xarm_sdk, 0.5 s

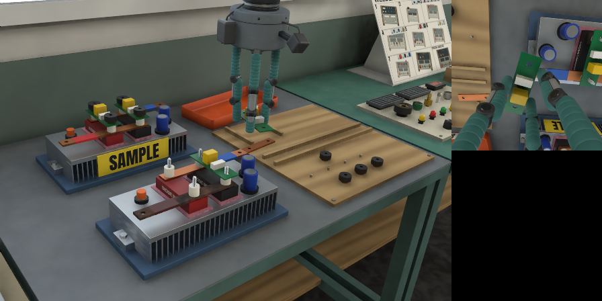R 263 -460 149, 1 1 -100, 68 74 1, 44. Camera 829 139 494, -58 -68 -45, -78 63 6
arm.set_servo_cartesian([262.8, -459.7, 148.7, 179.3, 0.0, 137.5])
arm.set_gripper_position(290)

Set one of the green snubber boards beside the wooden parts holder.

arm.set_servo_cartesian([142.9, -486.1, 121.2, 179.6, -0.2, 129.5])
arm.set_gripper_position(269)
